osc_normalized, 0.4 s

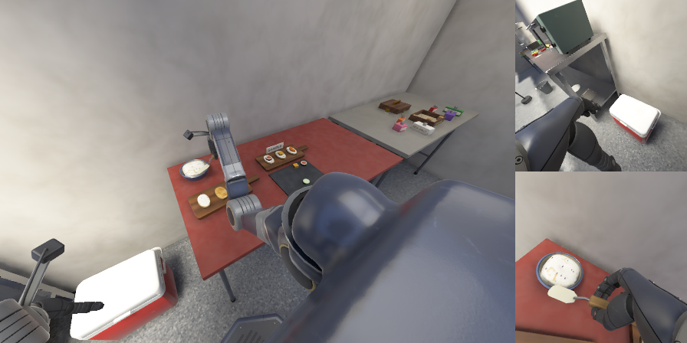R 632 -432 144, 2 1 -100, 87 -49 1, 15, tips 16 31 124, 24 61 125, 6 61 125, -10 43 56, -22 41 51. L 433 130 173, 18 -21 -96, -73 -68 1, 96, tips 15 12 123, 21 -106 124, 4 -106 125, -13 -107 122, -28 -104 102. Base. Head -51 43. Camera 86 -65 623, 46 -57 -68, -78 -63 0

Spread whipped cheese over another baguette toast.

[-0.549, 0.043, -0.135, 0.274, -0.136, -0.002, 0.99, 0.000, 0.000, 0.000, 0.000, 0.000, 0.000, 0.000, 0.000, 0.000, 0.000, 0.000, 0.000, 0.000, 0.000, 0.000, 0.000, 0.000, 0.000, 0.000, 0.000, 0.000, -1.00, 0.000, 0.000, 0.000, 0.000, 0.000, 0.000, 0.000, 0.000, 0.000, 0.000, 0.000, 0.000, 0.000, 0.000, 0.000, 0.000, 0.000, 0.000, 0.000, 0.000]
